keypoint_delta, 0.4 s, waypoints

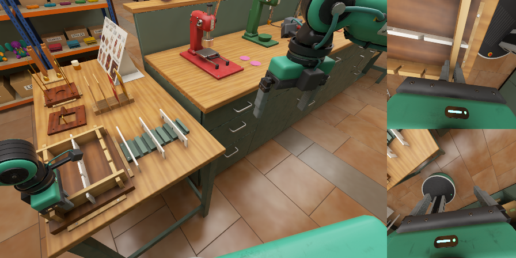R 210 264 327, 0 100 0, 98 0 22, 110. L -361 504 197, 0 100 0, 57 0 -82, 12. Base. Camera 570, 0 72 70, 100 0 0

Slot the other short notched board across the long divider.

R500500500 L499508500495500509508500491 B500500500
